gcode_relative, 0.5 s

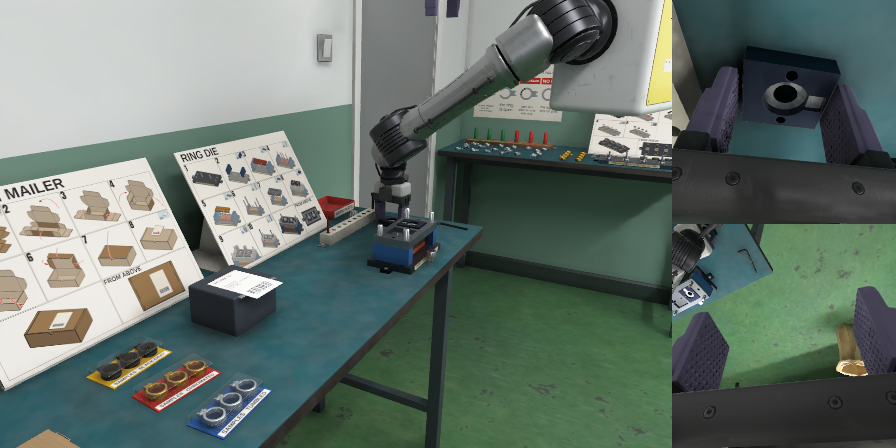R 598 -170 1393, 0 0 -100, 0 -100 0, 94. L 535 104 824, -1 1 -100, -99 -17 0, 62. Base. Camera -418 1217 1271, 69 -65 -31, -68 -73 0

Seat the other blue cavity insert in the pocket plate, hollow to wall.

T2 G91 G1 X-0.4 Y0.1 Z-0.6 A-0.2 B-0.2 C0.0 S47.8
